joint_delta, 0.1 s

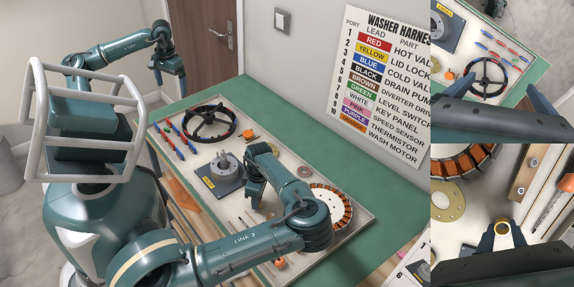R joints 102 22 -109 100 -80 74 -51, 435 -52 29, 0 1 -100, -82 -58 0, 32. L joints 146 67 -128 95 -69 104 -138, 409 412 234, -1 -1 -100, -33 94 0, 110. Torso joints 337. Base. Camera 19 -561 878, 36 65 -67, 83 -55 -7

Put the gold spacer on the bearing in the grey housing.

R529506524502530533493468 B500500500
